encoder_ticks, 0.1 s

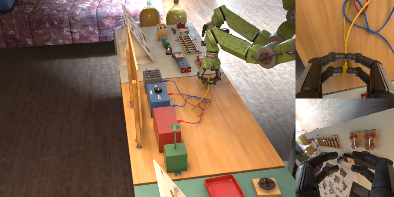R joints 38 -35 51 101 127 102 26, 341 -518 147, 17 -59 -79, 22 80 -55, 28, tips 18 -22 131, 18 22 130, -18 22 130, -18 -22 131. L joints -54 18 30 49 35 -116 -98, 397 -218 39, 8 0 -100, 98 -19 8, 0, tips 19 6 130, 18 -5 130, -18 -11 129, -18 11 129. Torso joints 747. Base. Camera 853 1419 970, -7 -85 -51, -99 12 -5
2482,1653,2625,3192,3496,3205,2345,28,18,-22,131,18,22,130,-18,22,130,-18,-22,131,1429,2251,2392,2609,2448,726,934,0,19,6,130,18,-5,130,-18,-11,129,-18,11,129,747,0,0,2048

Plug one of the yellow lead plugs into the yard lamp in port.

2482,1652,2625,3192,3495,3205,2345,28,18,-22,130,18,22,130,-18,22,130,-18,-22,131,1451,2147,2465,2713,2390,696,998,0,18,-9,118,18,20,110,-18,13,112,-18,-13,112,747,0,0,2048
